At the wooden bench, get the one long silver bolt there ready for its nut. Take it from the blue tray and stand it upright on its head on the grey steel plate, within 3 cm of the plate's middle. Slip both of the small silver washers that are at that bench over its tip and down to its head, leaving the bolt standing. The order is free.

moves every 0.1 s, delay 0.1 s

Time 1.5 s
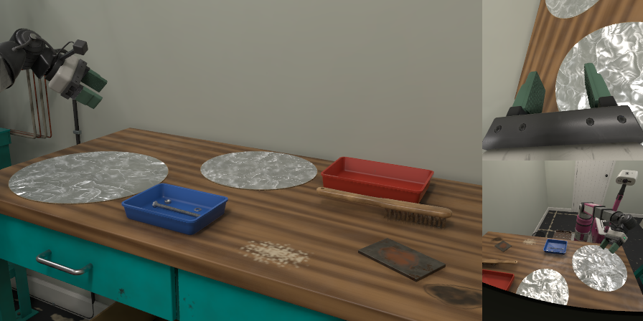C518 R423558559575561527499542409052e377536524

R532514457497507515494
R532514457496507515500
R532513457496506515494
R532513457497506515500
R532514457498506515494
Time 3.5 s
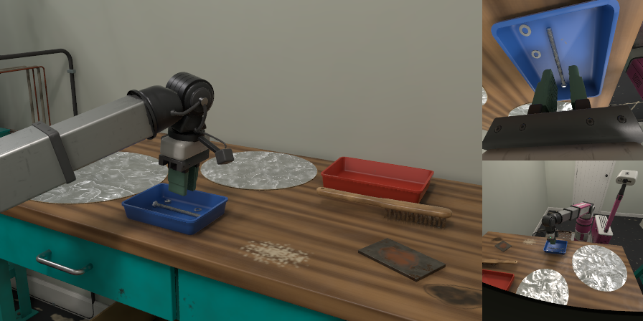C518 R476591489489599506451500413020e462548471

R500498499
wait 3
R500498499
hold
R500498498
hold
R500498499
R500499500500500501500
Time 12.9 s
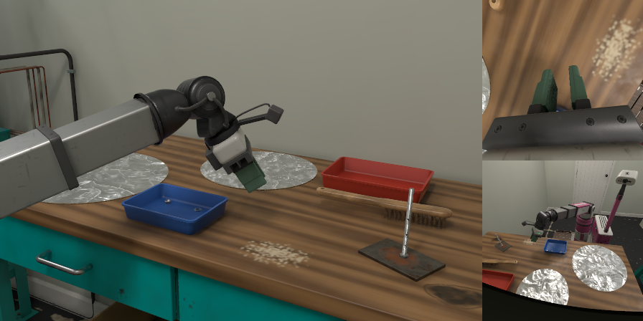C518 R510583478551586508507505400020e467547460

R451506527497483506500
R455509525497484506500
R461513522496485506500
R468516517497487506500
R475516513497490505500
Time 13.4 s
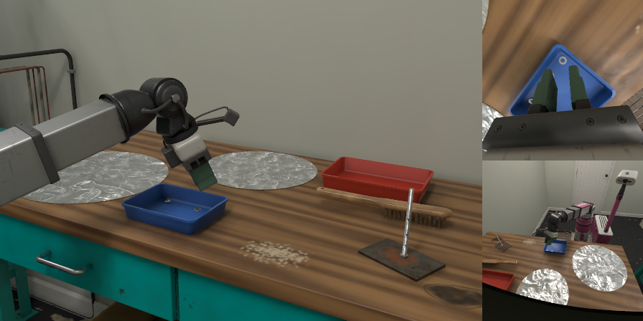C518 R487589492538592514535500406020e451549468

R482513509498493504500
R488510506499495503500
R494504502499497502500
R498500500
hold
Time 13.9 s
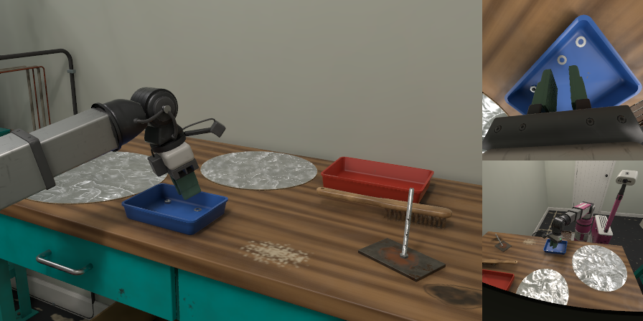C518 R479594496531594515544500410020e446554471

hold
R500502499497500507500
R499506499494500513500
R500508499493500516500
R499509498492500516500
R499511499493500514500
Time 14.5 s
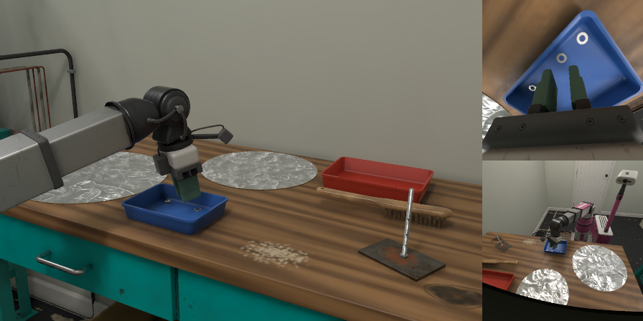C518 R479597496516598508544500410020e453554475

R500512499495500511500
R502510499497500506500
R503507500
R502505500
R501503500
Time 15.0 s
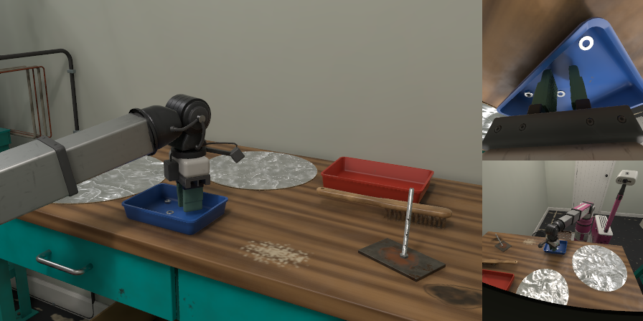C518 R479603496500600500544500410020e461558479

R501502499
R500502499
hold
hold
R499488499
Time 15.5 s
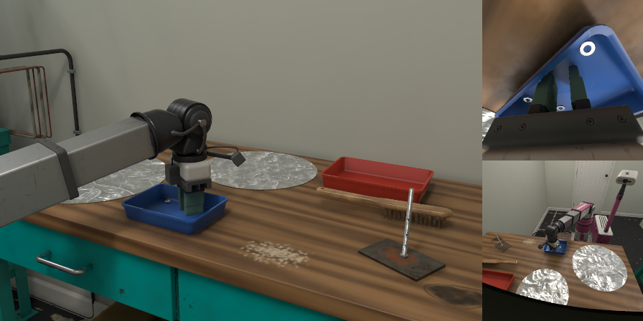C518 R480605496500600500544500410020e461560479

R496476498500503499500
R488471497499512496500
R481476496497522493500
R477485496497528490500
R477494496498530488500
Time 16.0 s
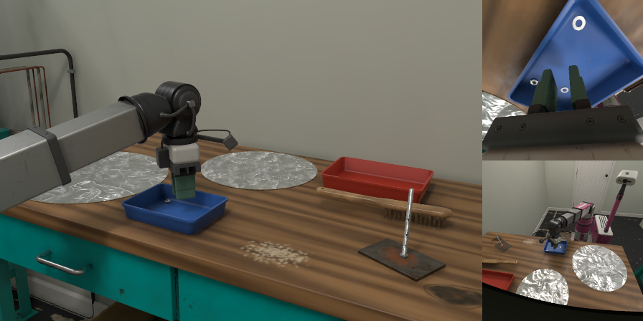C518 R475595495505600497529496404020e454552480

R477499496499530487500
R477500497500529487500
R480500497501525488500
R483499497502521489500
R486499498502517491500
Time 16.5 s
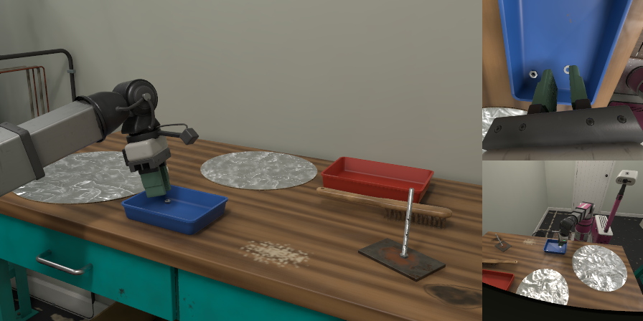C518 R463594494524596488476494403020e435553481

R490499498502512494500
R495499499502506497500
hold
R500498499500500500500
hold
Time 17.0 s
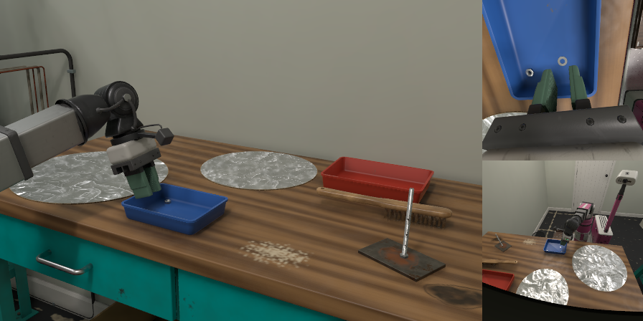C518 R459595493531594486458500409020e428554481

R500499499500500501500
R500502499503500507500
R499506500506500513500
R499508500508500516500
R499509499508500517500
R500511499507500514500
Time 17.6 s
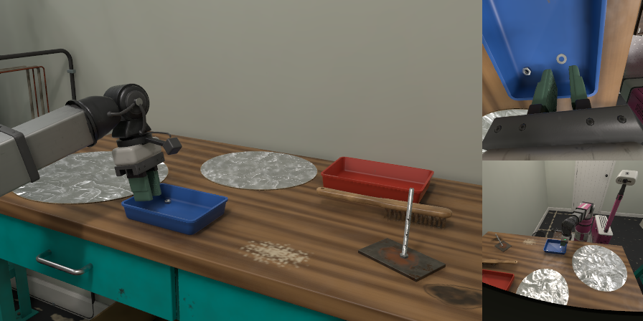C518 R459597494516598492458500409020e434554479

R502512498505500511500
R502511498
R502509498501500502500
R501506499
R501505499
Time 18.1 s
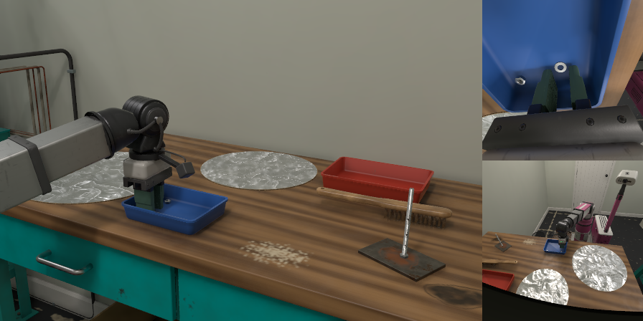C518 R459604493500600500458500409020e441559476

hold
hold
R500500499500500500497
hold
hold
hold
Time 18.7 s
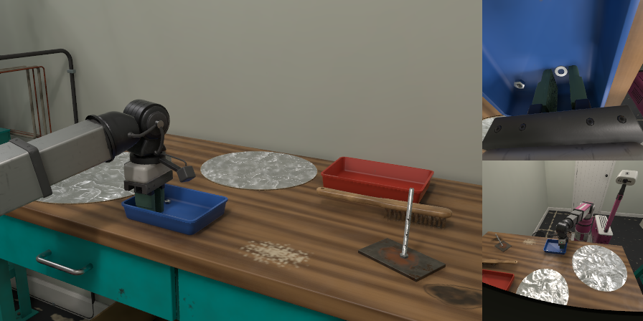C518 R459605493500600500458500409018e442560476

R500500499500500500497
hold
R500500499500500500497
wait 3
R499490499500500500493
R499480499
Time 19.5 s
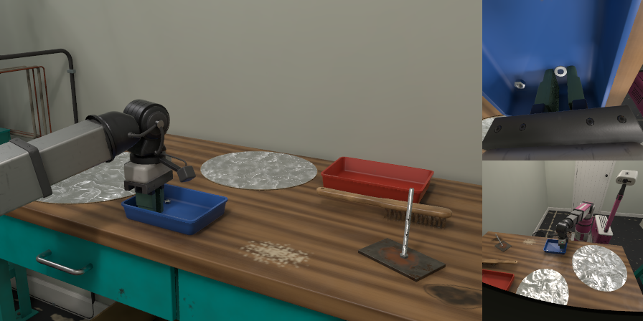C518 R460605494500600500458500409015e442560476

R507469496502499498500
R517463492503499496500
R532466486504498493494
R543472482506497490500
R549475479506497488500
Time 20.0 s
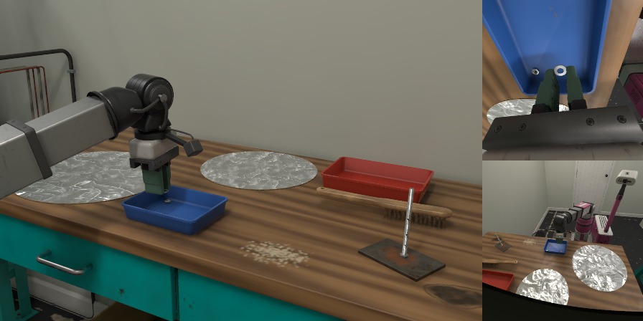C518 R466590491506600504460506409014e446548472

R550476479505497488500
R550477479503497488500
R551477478502497488500
R551478477501497489500
R551480477500497490500
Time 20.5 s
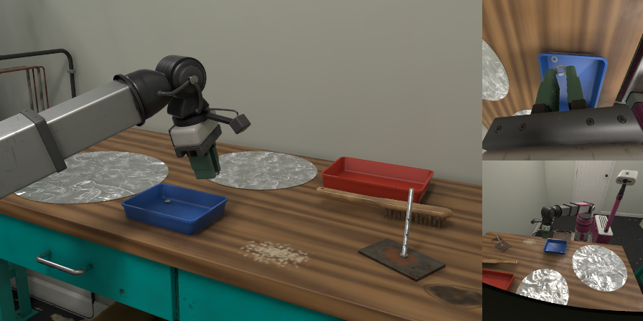C518 R493578480525596513468521408014e461539460

R551483477499497490500
R551484477498497491500
R551486477496497492500
R552488476495497494500
R552490475494498495500
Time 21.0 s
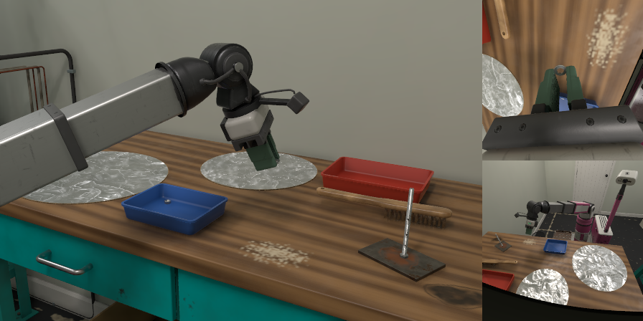C518 R520570469540591512477523405014e480533450

R552491475493498496500
R551492475493497496500
R551494475493497497500
R548496477493498498500
R545499479493498498500
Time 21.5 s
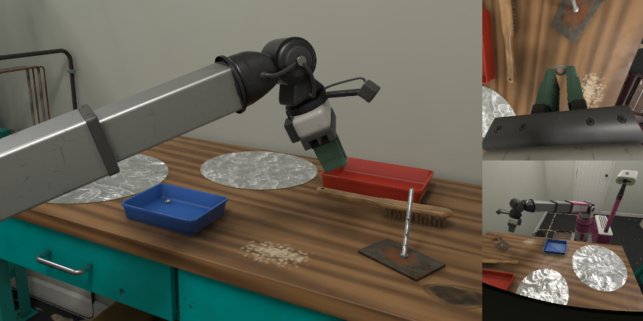C518 R548566456546589504484513402014e503530444

R536504484493497499500
R529509488494497500500
R520511492496498501500
R513510494497499501500
R506505497498499500500
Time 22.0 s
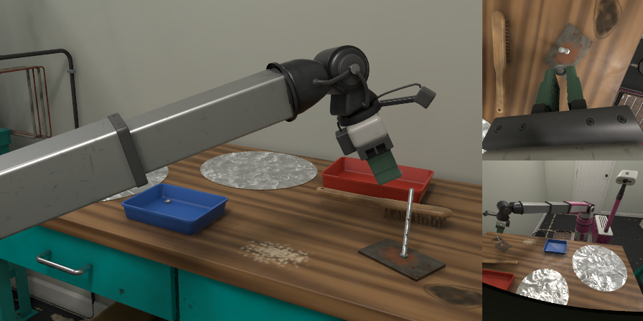C518 R566570448547588496488502401014e521533441

hold
R500498499
hold
hold
R501500499
R503502499
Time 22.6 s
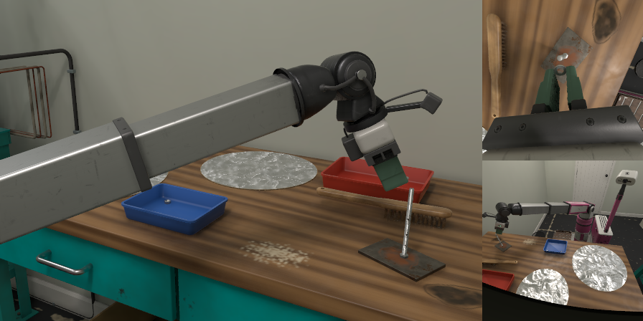C518 R568571448547588495489500401014e522534441

R504503499
R505502498
R505502498
R504503499
R503503499
